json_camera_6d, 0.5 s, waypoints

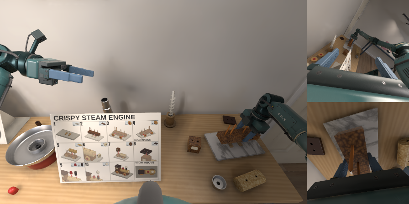R 435 160 696, -19 77 61, 14 64 -76, 54. L -208 -80 426, 96 17 21, 15 30 -94, 110. Base. Head -1 41. Camera 1432, 0 -75 -66
{"right": {"position": [0.435, 0.160, 0.696], "rotation": [0.973, 0.057, 0.225, 0.138, 0.639, -0.757], "gripper": 0.054}, "left": {"position": [-0.208, -0.080, 0.426], "rotation": [0.228, -0.937, -0.264, 0.153, 0.302, -0.941], "gripper": 0.110}, "base": [0.000, 0.000, 0.000], "head": [-0.018, 0.718]}

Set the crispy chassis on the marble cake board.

{"right": {"position": [0.431, 0.167, 0.695], "rotation": [0.971, 0.051, 0.232, 0.147, 0.639, -0.755], "gripper": 0.048}, "left": {"position": [-0.208, -0.080, 0.426], "rotation": [0.228, -0.937, -0.265, 0.152, 0.303, -0.941], "gripper": 0.110}, "base": [0.000, 0.000, 0.000], "head": [-0.018, 0.718]}
